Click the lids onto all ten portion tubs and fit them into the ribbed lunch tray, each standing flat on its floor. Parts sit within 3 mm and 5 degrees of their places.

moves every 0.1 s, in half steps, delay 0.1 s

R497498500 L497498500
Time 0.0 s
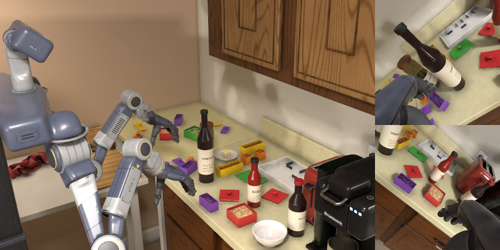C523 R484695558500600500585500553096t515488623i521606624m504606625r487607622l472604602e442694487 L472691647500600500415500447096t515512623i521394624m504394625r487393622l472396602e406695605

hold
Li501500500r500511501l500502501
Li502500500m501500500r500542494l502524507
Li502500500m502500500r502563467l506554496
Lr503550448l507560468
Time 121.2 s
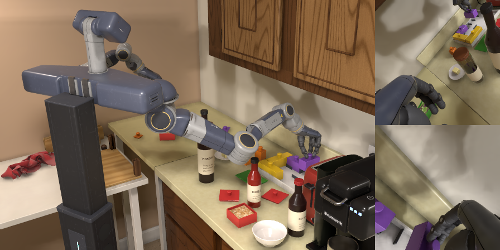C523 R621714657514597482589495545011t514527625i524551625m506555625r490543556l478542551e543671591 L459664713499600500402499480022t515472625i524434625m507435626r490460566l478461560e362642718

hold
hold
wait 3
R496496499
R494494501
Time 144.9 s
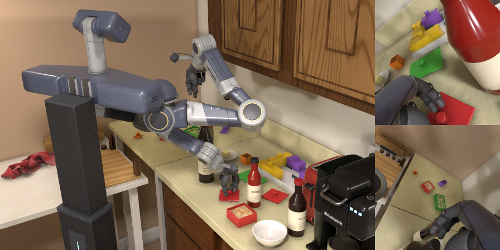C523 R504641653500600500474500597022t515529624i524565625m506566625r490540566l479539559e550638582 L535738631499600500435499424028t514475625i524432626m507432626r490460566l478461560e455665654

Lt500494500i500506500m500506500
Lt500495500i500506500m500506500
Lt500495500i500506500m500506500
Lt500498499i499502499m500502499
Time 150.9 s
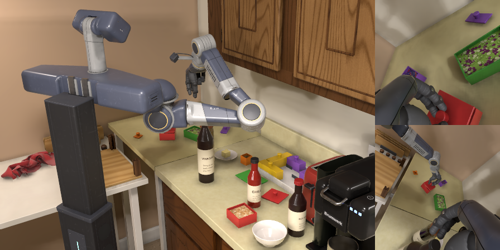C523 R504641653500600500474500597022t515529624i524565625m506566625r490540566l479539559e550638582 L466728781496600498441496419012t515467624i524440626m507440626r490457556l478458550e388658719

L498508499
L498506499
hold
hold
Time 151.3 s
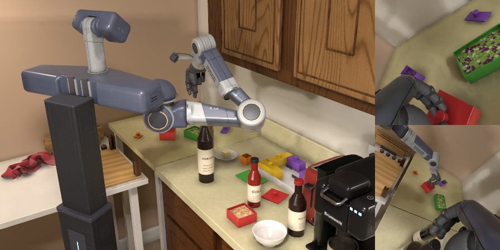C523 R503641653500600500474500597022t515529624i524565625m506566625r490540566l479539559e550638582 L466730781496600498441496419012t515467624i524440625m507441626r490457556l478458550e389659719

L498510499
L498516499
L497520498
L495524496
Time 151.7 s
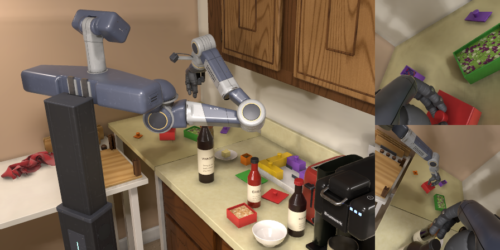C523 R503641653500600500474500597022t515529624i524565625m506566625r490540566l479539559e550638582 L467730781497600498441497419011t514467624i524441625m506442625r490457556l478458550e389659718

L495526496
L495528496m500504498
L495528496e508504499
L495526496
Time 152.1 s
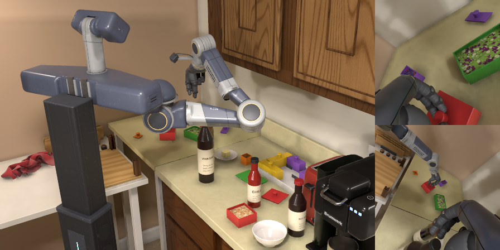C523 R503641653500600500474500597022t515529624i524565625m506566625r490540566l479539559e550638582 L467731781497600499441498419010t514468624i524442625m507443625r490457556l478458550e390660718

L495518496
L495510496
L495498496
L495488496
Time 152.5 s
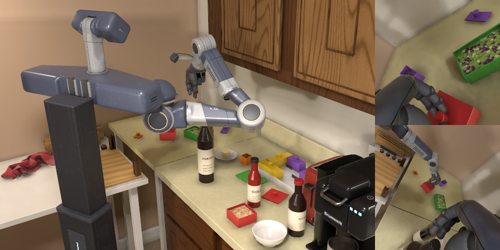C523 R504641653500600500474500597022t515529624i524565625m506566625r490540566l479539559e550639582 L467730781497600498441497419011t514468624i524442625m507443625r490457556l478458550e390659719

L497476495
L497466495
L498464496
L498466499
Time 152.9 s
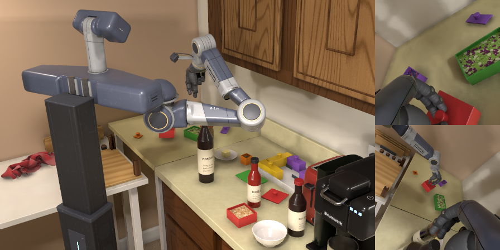C523 R504641654500600500474500597022t515529624i524565625m506566625r490540566l479539559e550638582 L466726781496600498441496419010t515467624i524441625m507442625r490457556l478458550e388657719

L498472499
L498480499
hold
hold
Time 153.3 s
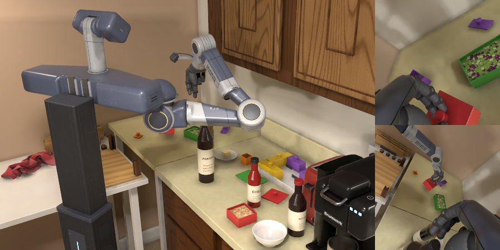C523 R504641653500600500474500597022t515529624i524565625m506566625r490540566l479539559e550638582 L466721781496600498441496419010t515467624i524441625m507442625r490457556l478458550e387654720

L498496496
hold
hold
L498484499
L499470502e500480503
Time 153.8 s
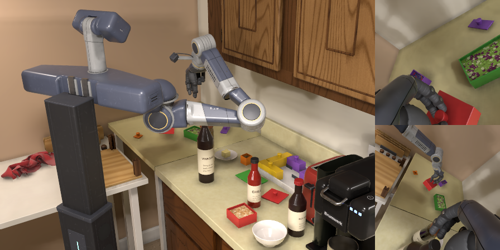C523 R504641653500600500474500597022t515529624i524565625m506566625r490540566l479539559e550638582 L466721781496600498441496419010t515467624i524441625m507442625r490457556l478458550e386654720

L494460511500500497500
L490456523500498497500
L488458534501496496500
L489466540502496494500
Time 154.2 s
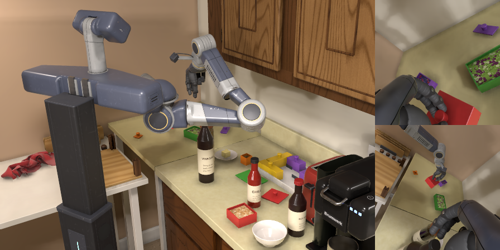C523 R504641653500600500474500597022t515529624i524565625m506566625r490540566l479539559e550638582 L465714784497600498442496419010t515467624i524441625m507442625r490457556l478458550e386650721

L488476534501496496500
L491484521501498496500
L495490509
hold
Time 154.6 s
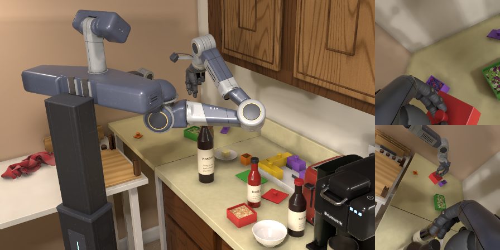C523 R504641654500600500474500597022t515529624i524565625m506566625r490540566l479539559e550638582 L464708792501600498444499417010t515467624i524441625m507442625r490457556l478458550e388649721

hold
Lt501490498i498507498m499505498
hold
hold
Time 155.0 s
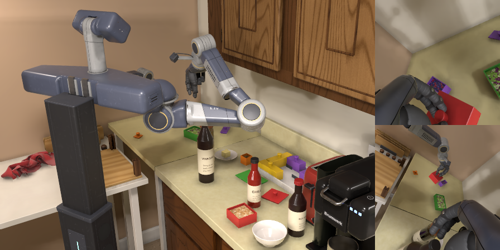C523 R503641653500600500474500597022t515529624i524565625m506566625r490540566l479539559e550638582 L464708792501600498444499417010t515467624i524441625m506442625r490457556l478458550e388649721

hold
hold
hold
B500500498
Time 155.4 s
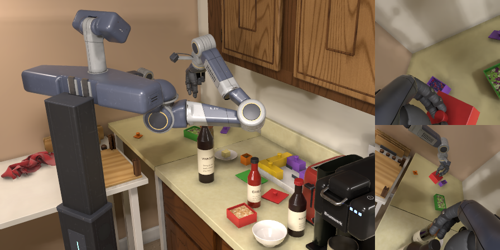C523 R504641653500600500474500597022t515529624i524565625m506566625r490540566l479539559e550638582 L464708792501600498444499417010t514467625i524441625m506442625r490457556l478458550e388649721

B500501492
B500503483
B500504473
B500505465
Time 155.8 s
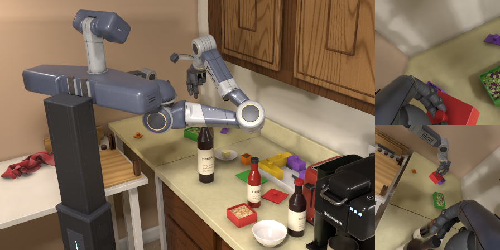C523 R505641651500600500478500597022t515529624i524565625m506566625r490540566l479539559e549638579 L470708791501600498441499420010t514467625i523441625m506442625r490457556l478458550e390650722

B500506457
Lt500489496m500504498 B500507449
B500508442
B500509437
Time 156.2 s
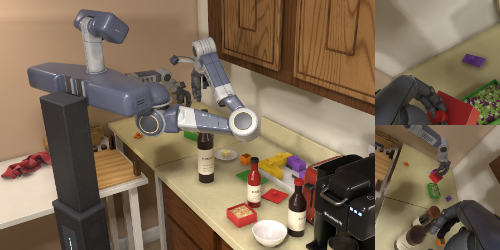C523 R508641640500600500492500600022t515529624i524565625m506566625r490540566l479539559e542638564 L494708783501600498430499429010t514467624i523441625m506442625r490457556l478458550e404650726

B501509432
B501510427
B500511424
B500511422
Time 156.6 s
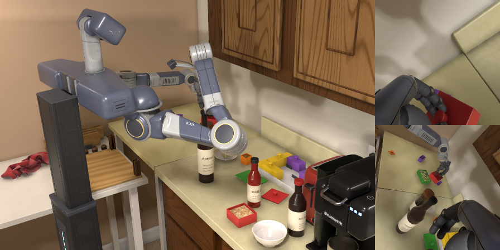C523 R511641622500600500513500599022t515529624i524565625m506566625r490540566l479539559e528638542 L528708766501600498416499446010t513467624i523441625m506442625r490457556l478458550e427649729

B501511420
L497496498 B501511420
B500511421
B500511423
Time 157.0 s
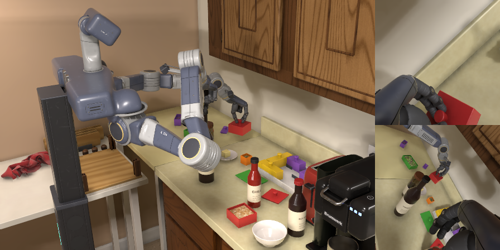C523 R509641602500600500537500593022t515529624i524565625m506566625r490540566l479539559e506638520 L561708737500600498405499468010t513467624i523441625m506442625r490457556l478458550e454649727

B501510426
B501509430
B500509435
B500509441
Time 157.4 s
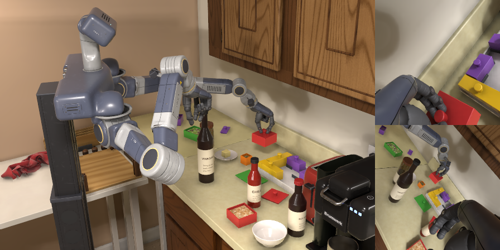C523 R503641585500600500557500582022t515529624i524565625m506566625r490540566l479539559e481638505 L584708705500600498401499490010t513467624i523441625m506442625r490457556l478458550e478649718

Lt502490497i499507497 B500507448
B500506455
B500505463
B500504471
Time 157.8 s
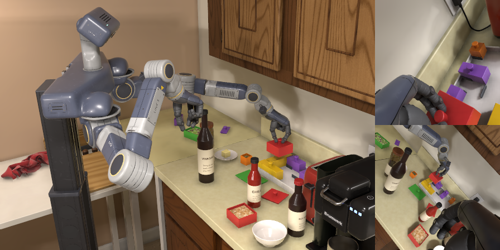C523 R497641574500600500569500572022t515529624i524565625m506566625r490540566l479539559e462638498 L595708680499600498400499505010t514467624i524442625m506442625r490457556l478458550e493649709

B500503480
B500502489
hold
hold
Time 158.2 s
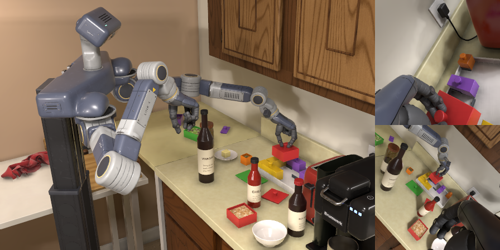C523 R495641571500600500573500569022t515529624i524565625m506566625r490540566l479539559e454638496 L598708671499600498401499511010t514467624i524442625m506442625r490457556l478458550e499649705

hold
hold
L498502503500498500500
L501508508500494500500
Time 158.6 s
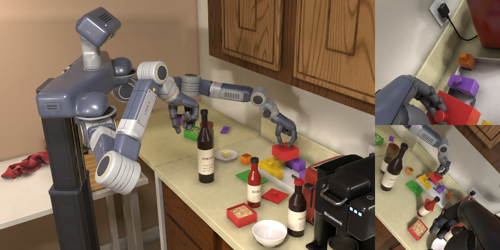C523 R495641571500600500573500569022t515529624i524565625m506566625r490540566l479539559e454638496 L598708672499600498401499510010t514467624i524442625m506442625r490457556l478458550e499649705

L501516511502492501500
L501520511500492503500
L501520508
L499514504500498500500
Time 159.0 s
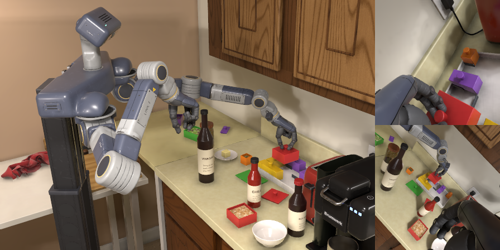C523 R495641571500600500573500569022t515529624i524565625m506566625r490540566l479539559e454638496 L599713674498600498400498505010t514467624i524442625m506442625r490457556l478458550e500651703

L497506500
hold
hold
L496508499
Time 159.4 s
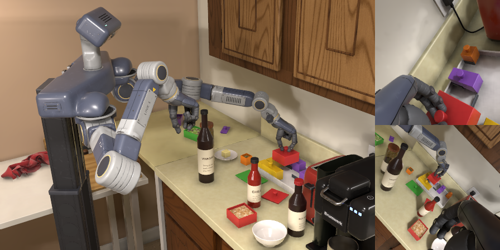C523 R495641571500600500573500569022t515529624i524565625m506566625r490540566l479539559e454638496 L599714674498600498400498504010t514467624i524442625m506442625r490457556l478458550e500652702

L497520498501498498500
L497524498
L497522500
L496524502
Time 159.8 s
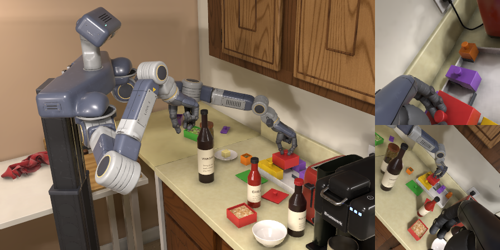C523 R495641571500600500573500569022t515529624i524565625m506566625r490540566l479539559e454638496 L599719674498600499400498504010t514467624i524442625m506442625r490457556l478458550e500654701

L494524501
L493520499
L494518501
L494516501
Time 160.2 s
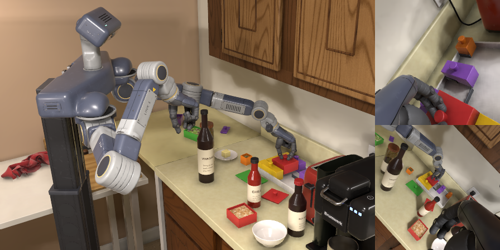C523 R495641571500600500573500569022t515529624i524565625m506566625r490540566l479539559e454638496 L599725674498600499400498504010t514467624i524442625m506442625r490457556l478458550e500657700

L497512500
L499508502
L500506503
L500504503
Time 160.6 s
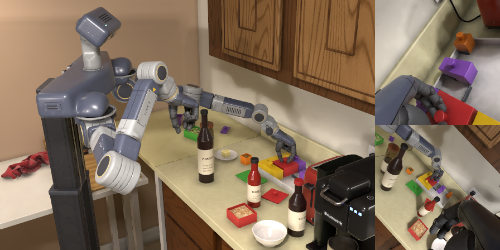C523 R495641571500600500573500569022t515529624i524565625m506566625r490540566l479539559e454638496 L599728674498600499400498503010t514467624i524442625m506442625r490457556l478458550e500659698

L497502500
L496502502
L496504502
hold
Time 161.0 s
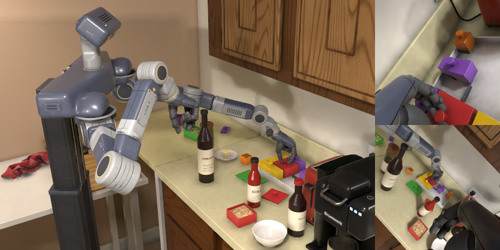C523 R495641571500600500573500569022t515529624i524565625m506566625r490540566l479539559e454638496 L599729674498600499400498504010t514467624i524442625m506443625r490457556l478458550e500660697

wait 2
L496502502t501493498i499505498m500503499
Lt500497500i500502500m500501500
Lt500501500i500499500m500499500
Lt500502500i500498500m500498500
Lt500503500i500496500m500496500
Lt500504500i500496500
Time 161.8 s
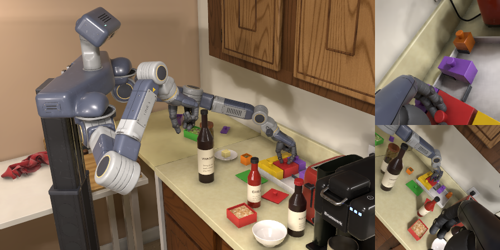C523 R495641571500600500573500569022t515529624i524565625m506566625r490540566l479539559e454638496 L599729674498600499400499504012t514468624i524440625m506441625r490457556l478458550e500660697

Lm500497500
Lt500504500i500497500m500498500
Lm500498500
L497490500t500503500m500498500
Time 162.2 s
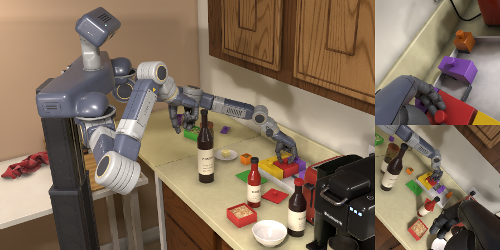C523 R495641571500600500573500569022t515529624i524565625m506566625r490540566l479539559e454638496 L599729674499600499400499504018t514471624i524437624m506438624r490457556l478458550e500660697

L496478502t500503500
L491466511501496498500t501500500m500498500r500502502l501501502e498478522
L484462523501492498500r500501504l500501503e493474535
L471466551500486500500t501498501i500499501m500499501r500503504l501502506e481478554
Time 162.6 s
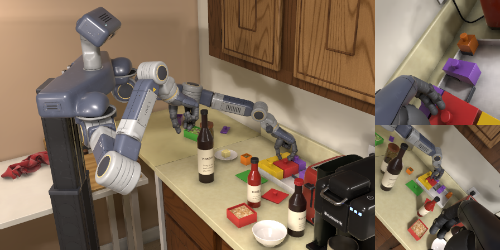C523 R495641571500600500573500569022t515529624i524565625m506566625r490540566l479539559e454638496 L599724676499600500400499501023t514473624i524436625m506436625r490458557l478459552e499658700

L459476575499478502500r500501506l500501503e469484565
L457482588498474499500r500500504l501502503e463488567
L455490589500474500500r500500504l501501503e462490559
L457494588500474500500e463492550
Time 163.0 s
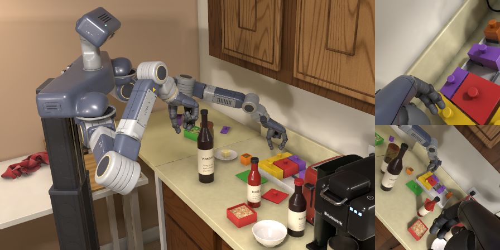C523 R495641571500600500573500569022t515529624i524565625m506566625r490540566l479539559e454638496 L590720692500600499401500485022t515472625i524435626m506435625r490459563l478461556e493653714

L457496588500474500500r500500502e461496546
L457500588500474500500l500500502e460498542
L457504588500474500500r500500501l500500501e464498536
L455506589502474501500
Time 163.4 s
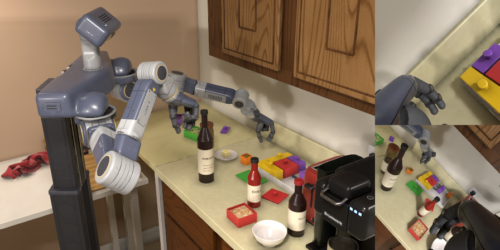C523 R495641571500600500573500569022t515529624i524565625m506566625r490540566l479539559e454638496 L581719712500600499406500465022t515472625i524435626m506435625r490459566l479461559e483652725

L455508589502474501500
L457508588500474500500
L458508589500474500500e468504521
L457508588500476500500e468496521
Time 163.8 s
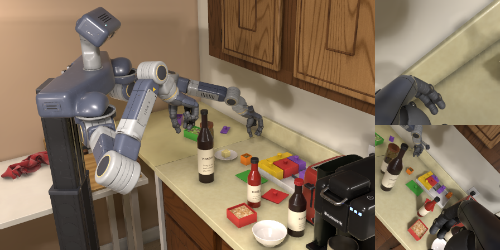C523 R495641571500600500573500569022t515529624i524565625m506566625r490540566l479539559e454638496 L572721732500600499415500447022t515472625i524435626m506435625r490460566l479461559e474653733

L457508588500476500500
L457506588500474500500
L457506588502474501500
L457506588502474501500e481504508
